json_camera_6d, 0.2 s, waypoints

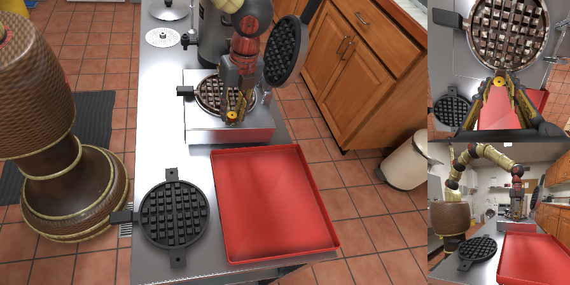R 52 -82 707, -7 58 81, 94 -22 24, 36. Camera 1445, 8 -58 -81
{"arm": {"position": [0.052, -0.082, 0.707], "rotation": [-0.320, -0.783, 0.534, 0.945, -0.219, 0.244], "gripper": 0.036}}

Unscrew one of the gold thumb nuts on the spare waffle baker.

{"arm": {"position": [0.052, -0.082, 0.707], "rotation": [0.212, -0.783, 0.585, 0.974, 0.215, -0.065], "gripper": 0.036}}
